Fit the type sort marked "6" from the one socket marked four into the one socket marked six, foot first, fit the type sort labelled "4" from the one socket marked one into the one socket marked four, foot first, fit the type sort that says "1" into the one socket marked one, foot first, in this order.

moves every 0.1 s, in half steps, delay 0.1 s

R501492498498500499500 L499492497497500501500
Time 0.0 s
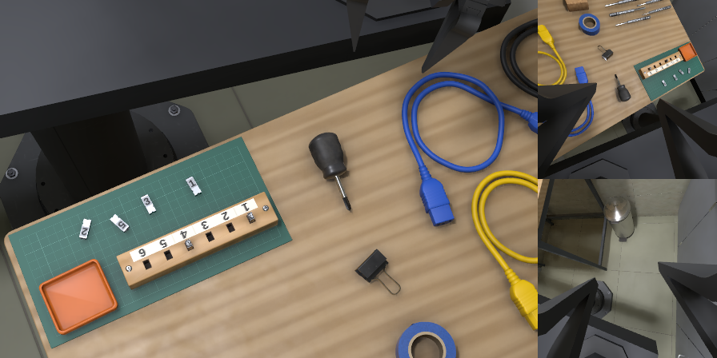C571 R320695288539585465431502428066 L530686346478585453404490526066

L490500492498504499500
L476514483500512500494
L456524468498522499500
L436528452494530498495
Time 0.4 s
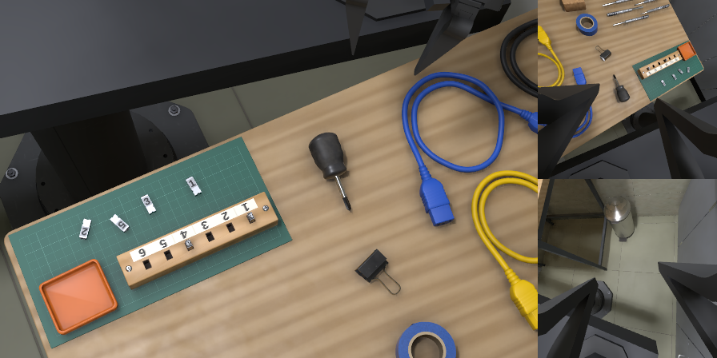C571 R320695288539585465431502428066 L528687345477585453405490529060

L419532442492538497500
L407538433493544495494
L400540429493548495500
L394542427493550495495
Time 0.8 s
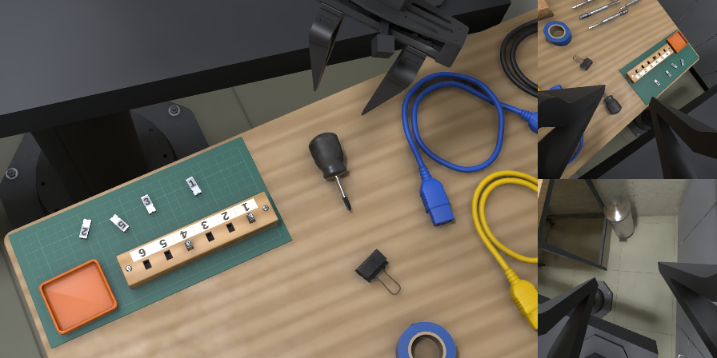C571 R320695288539585465431502428066 L517694337470585458413493548049

L392546428493550495500
L388550426493552495495
L390552427493550495500
L392552428492550497496
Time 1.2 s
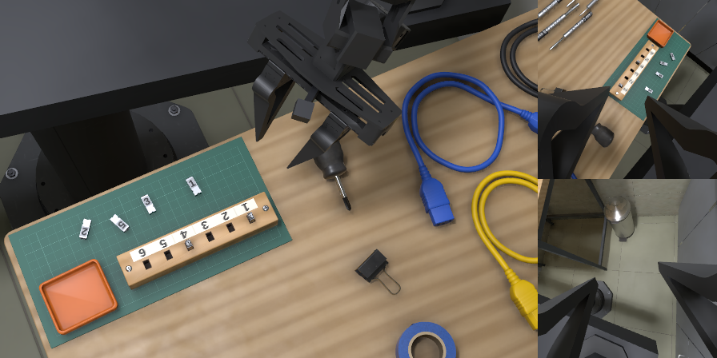C571 R320695288539585465431502428066 L501702327462586466429497570039

L397548432494548498500
L399544437494546498500
L418548450497538497500
L442556467499528497500
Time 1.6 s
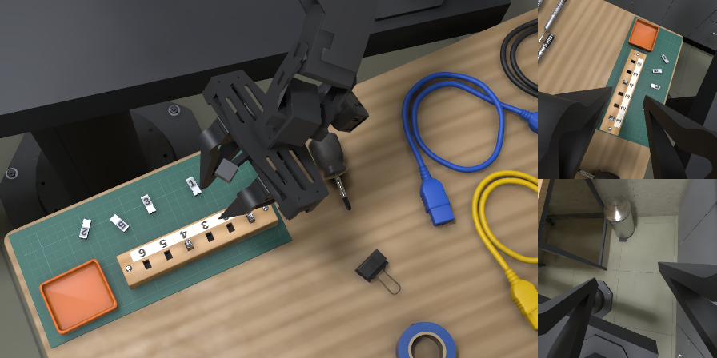C571 R320695288539585465431502428066 L486711317456586475450500586035

L464556481
L481548487
L489530490497502501500
hold
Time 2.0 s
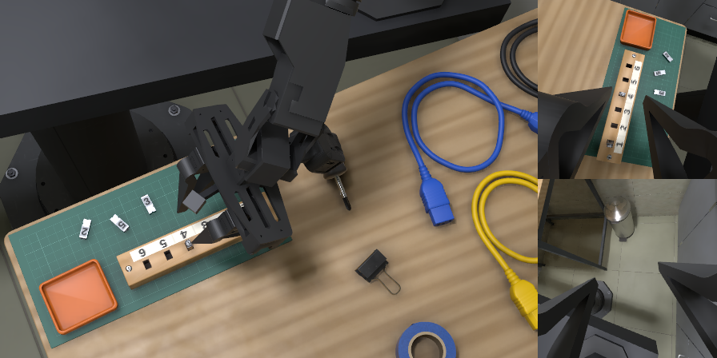C571 R320695288539585465431502428066 L481721314455587480458500591035

hold
hold
hold
L496504494498500499494
L493512489498502495489
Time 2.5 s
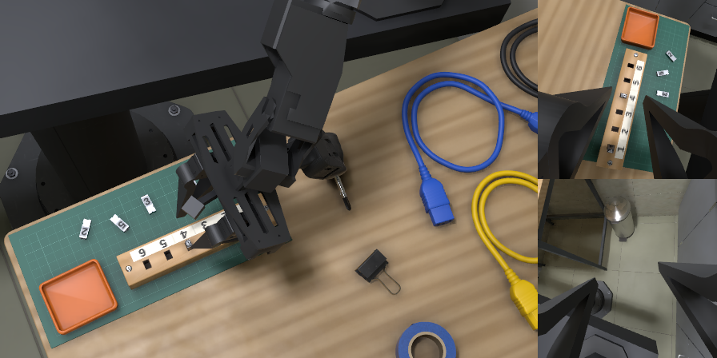C571 R320695288539585465431502428066 L481722314456587480458500591035

L492524487498502493500
L492532487500502494500
L490538492501502496500
L492542497501502496500
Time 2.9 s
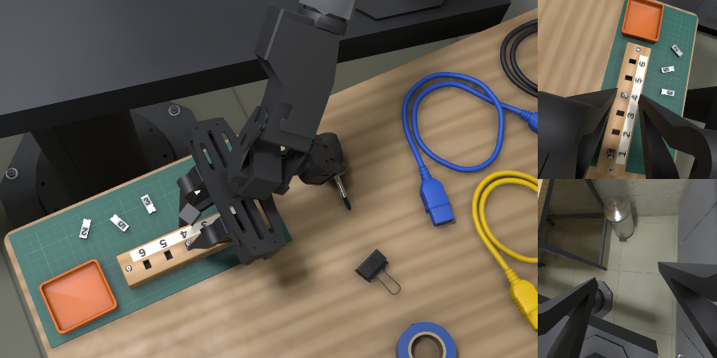C571 R320695288539585465431502428066 L480727314458589481459500591024

L492536497501502498500
L494528498
L496518499
hold
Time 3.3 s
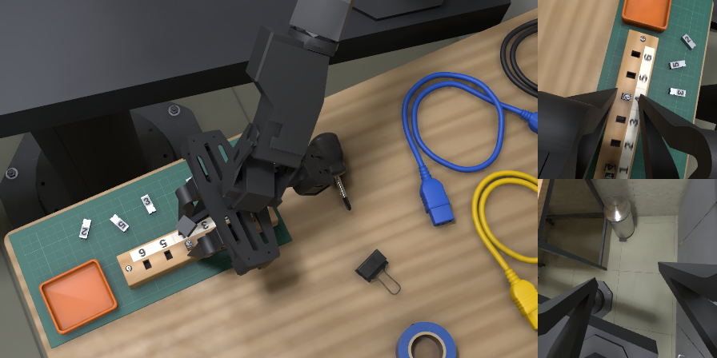C571 R320695288539585465431502428066 L480733313460590483460499592024

hold
hold
hold
L497506501500500500475
hold
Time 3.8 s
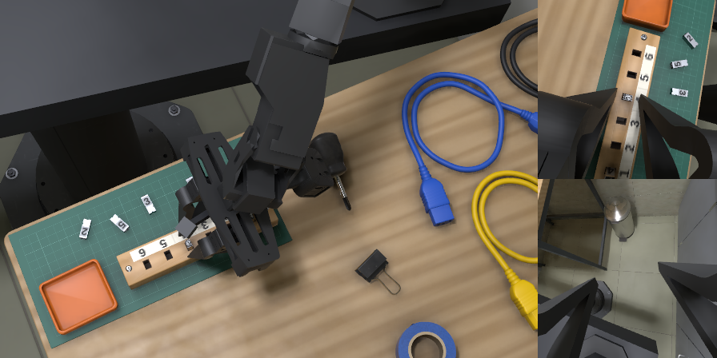C571 R320695288539585465431502428066 L480734313460590483460499592023

hold
L499506504500500500500
hold
hold
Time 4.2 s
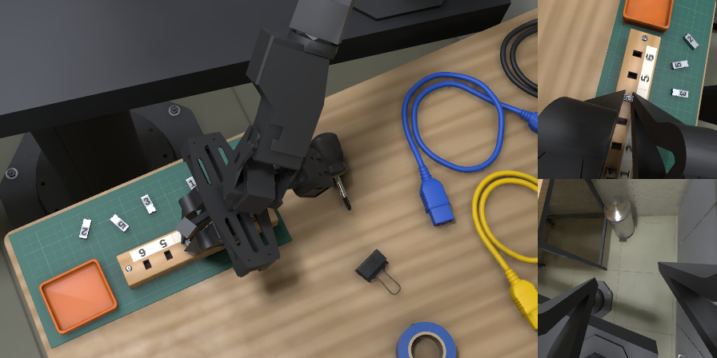C571 R320695288539585465431502428066 L480734313459590483460499592007

L494474492493500502500
L493446483488500504500
L494432481
L494422481
L494418481
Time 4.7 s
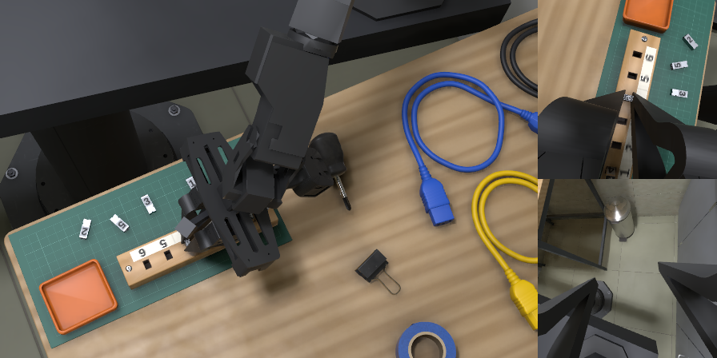C571 R320695288539585465431502428066 L480733313460590483460499592007

L494420481
L494428481
hold
hold
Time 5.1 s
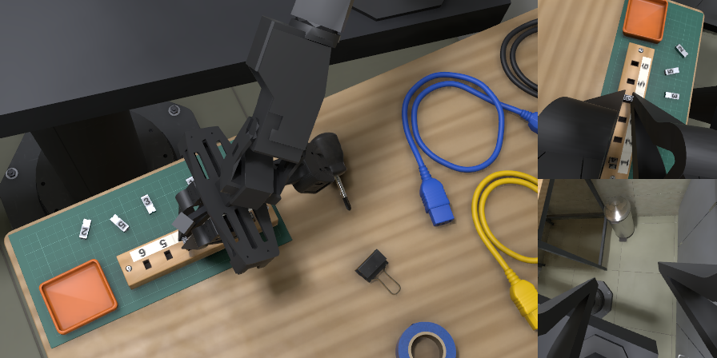C571 R320695288540585465431502428066 L479728312459590482460500592007

hold
L486474485495500502500
L473490480497500501500
L456496476500500500500
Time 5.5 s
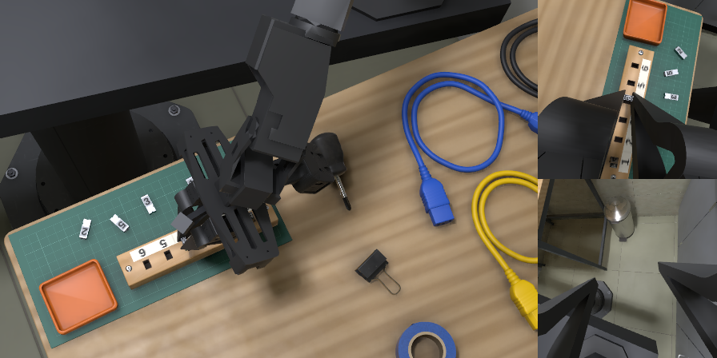C571 R320695288540585465431502428066 L479727311459589481460501592007

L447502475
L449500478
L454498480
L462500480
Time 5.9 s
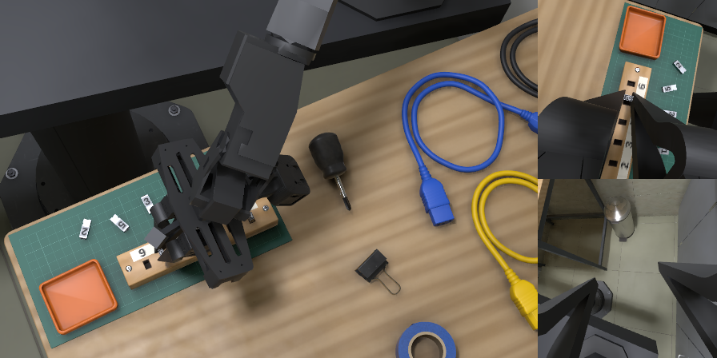C571 R320695288540585465431502428066 L472729309460590483459500591007

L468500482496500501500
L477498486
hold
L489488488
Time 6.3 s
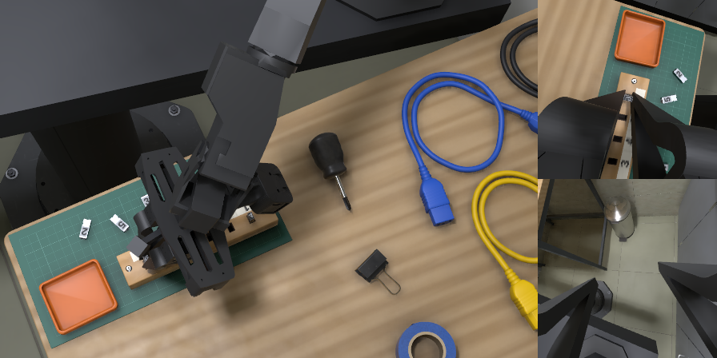C571 R320695288540585465431502428066 L469731308461590483460500592007

hold
hold
hold
L494482492499500497500
L496480494501500490500
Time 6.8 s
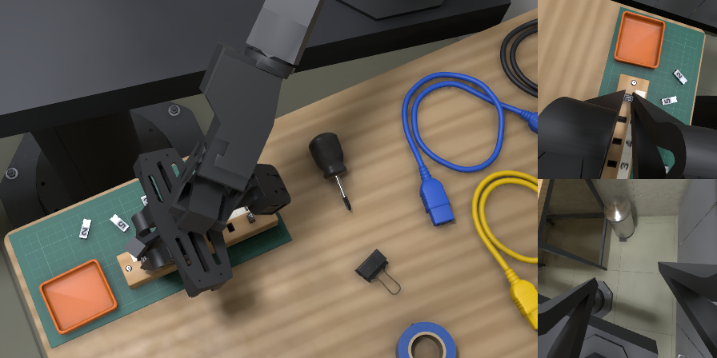C571 R320695288540585465431502428066 L468731307461590483460500592007

L498480495505500485500
L496482494506500483500
L496484494503500486500
hold
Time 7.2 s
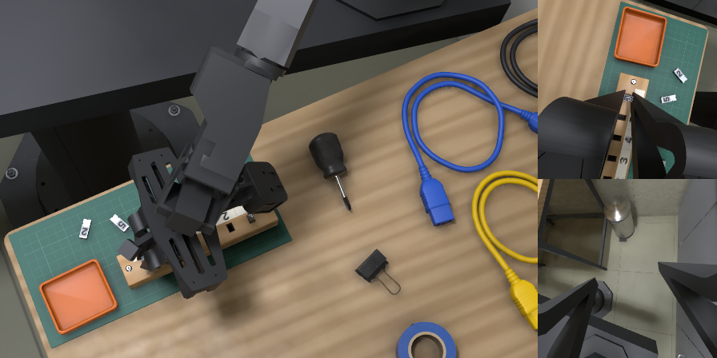C571 R320695288540585465431502428066 L469730307467593486459499591007

hold
hold
hold
L494492494499500502500
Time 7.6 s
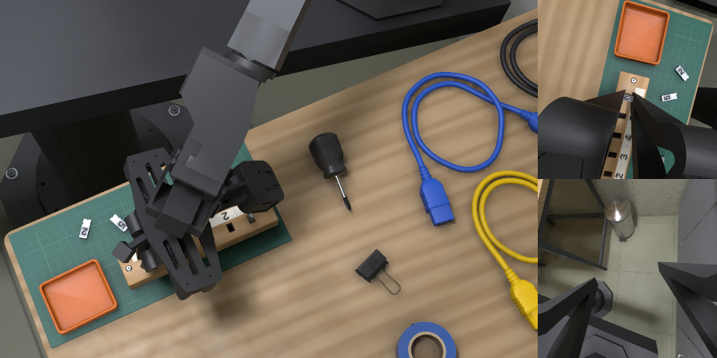C571 R320695288540585465431502428066 L469730307471595487459500591007

L495498496
L495500496500498500500
L496500494
hold
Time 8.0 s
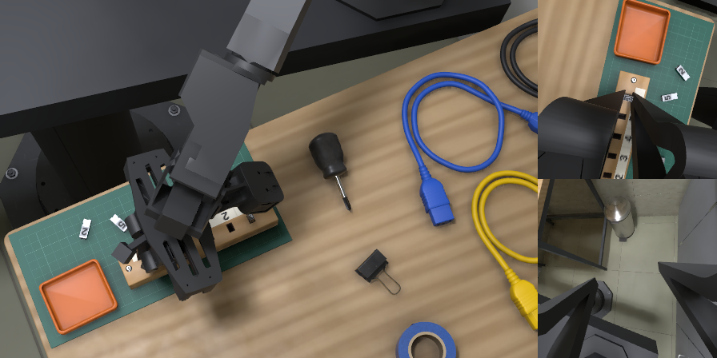C571 R320695288540585465431502428066 L469731307471595488459499591007

L495500496499500502500
hold
L494488494
L494490494
L494494494
L495500496
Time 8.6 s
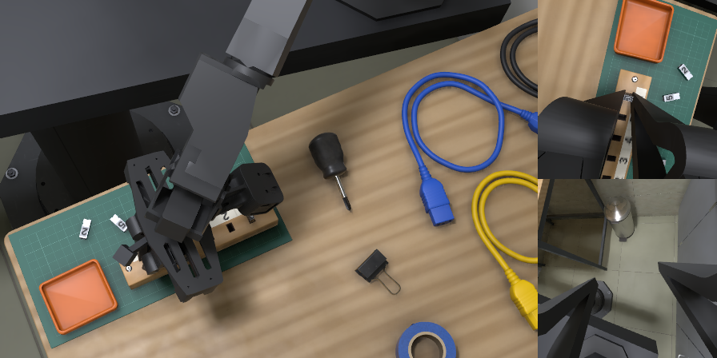C571 R320695288540585465431502428066 L469732308472595489459499591007

L496504494
L498504493496498505500
hold
hold
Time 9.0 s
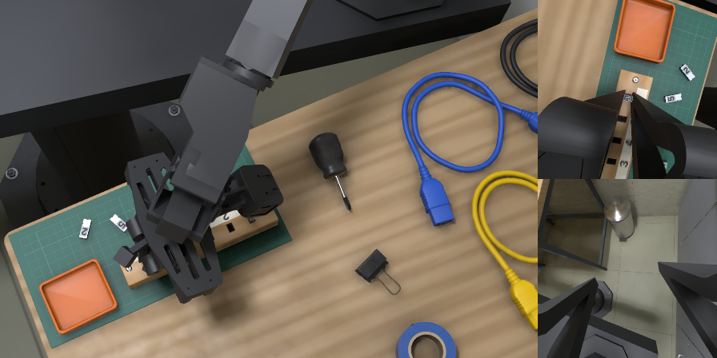C571 R320695288540585465431502428066 L469733307471595488459499591007

hold
L496478494495500502500
hold
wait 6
L496478494495500502517
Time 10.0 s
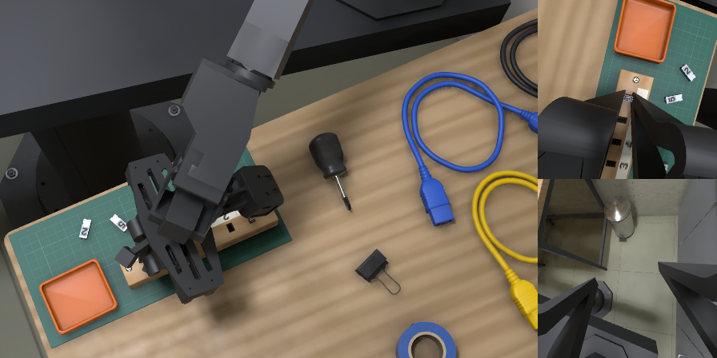C571 R320695288540585465431502428066 L469734307471595488458498591007

hold
hold
L494458492
L491426488490500505500
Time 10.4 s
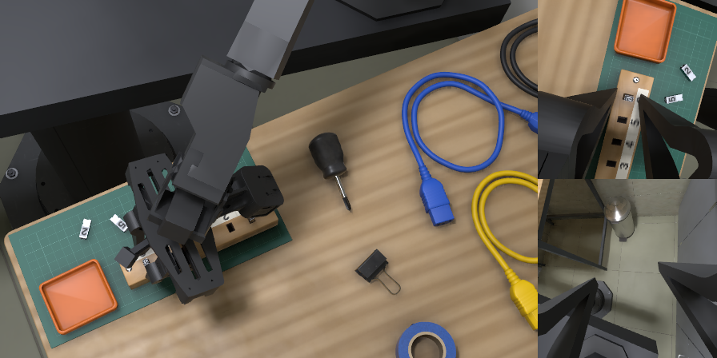C571 R320695288540585465431502428066 L469734307471595488459499591024

L498406493489500507500
L509398499488500509500
L535406510487500512500
L566428523486498514500
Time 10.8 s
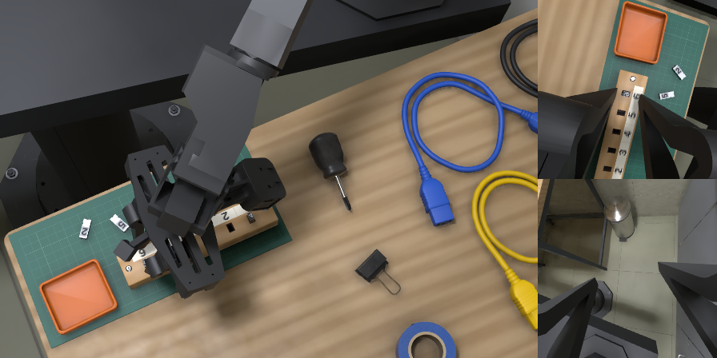C571 R320695288540585465431502428066 L470727308470595488459499591024

L593450537486498516500
L607460544483498517500
L607466546484498516500
L600470542485498514500
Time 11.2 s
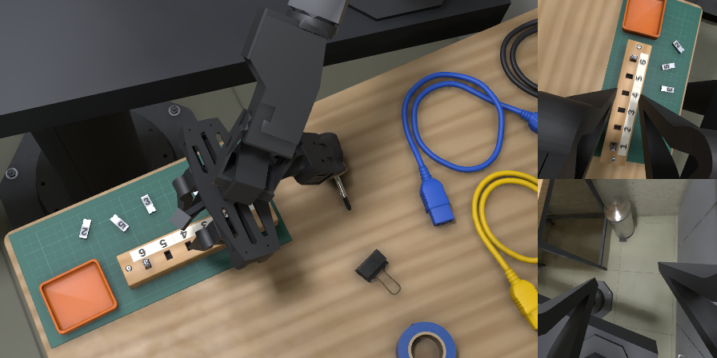C571 R320695288540585465431502428066 L483724314464592485460500592024

L580478533487496512500
L557486520
L536508511494496506500
L520534505499498504500
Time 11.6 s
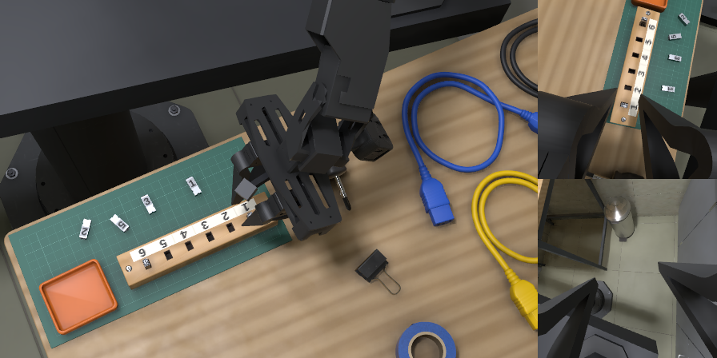C571 R320695288540585465431502428066 L495725320460590482459500591024

L509544503501498503500
L503550503
L501538503
hold
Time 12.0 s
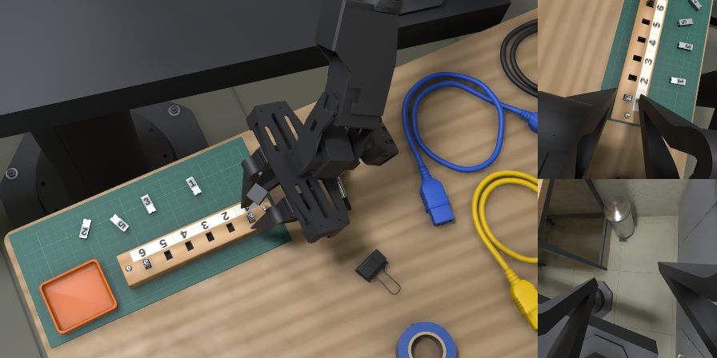C571 R320695288540585465431502428066 L497732321459590482459499591024

L500508500
hold
hold
hold
L501498498500500500476
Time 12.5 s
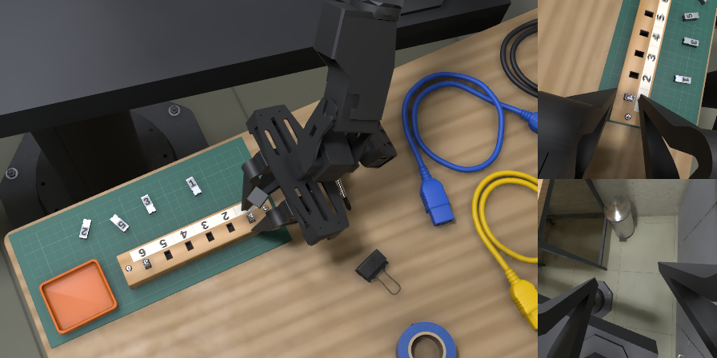C571 R320695288540585465431502428066 L497734321459590482458499591024

hold
L501498498
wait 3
L500474489493500502500
L498452487489500502500
L498440487
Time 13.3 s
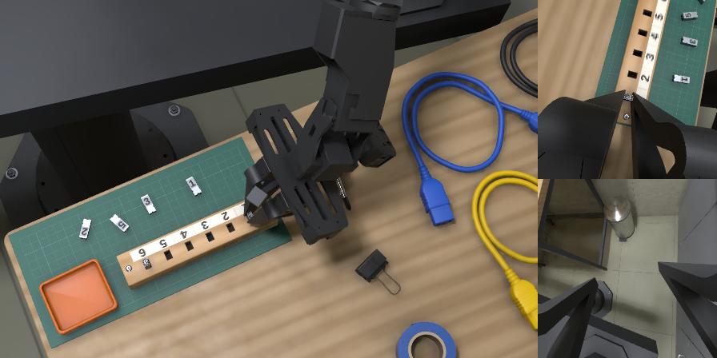C571 R320695288540585465431502428066 L496734321459590483459499591007

L498430487
L498430487
L498436489
L498444489
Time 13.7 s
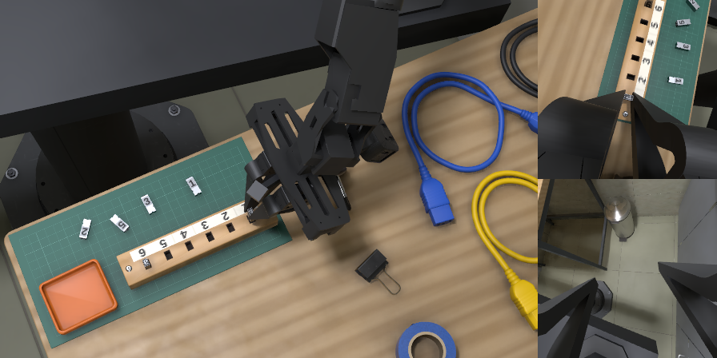C571 R320695288540585465431502428066 L497730321459590482459500591007

L498454489490498503500
hold
hold
L483478483493500502500
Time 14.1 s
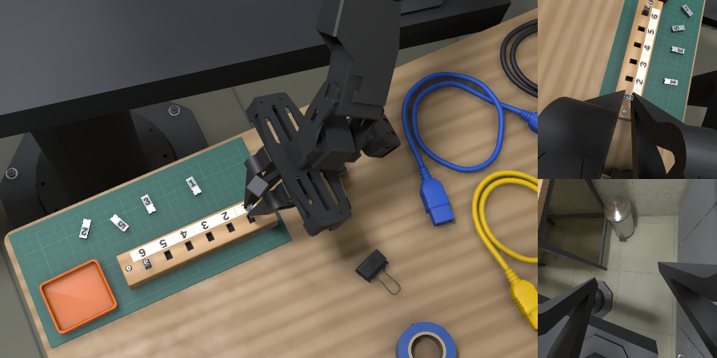C571 R320695288540585465431502428066 L497727321459589482458500591007

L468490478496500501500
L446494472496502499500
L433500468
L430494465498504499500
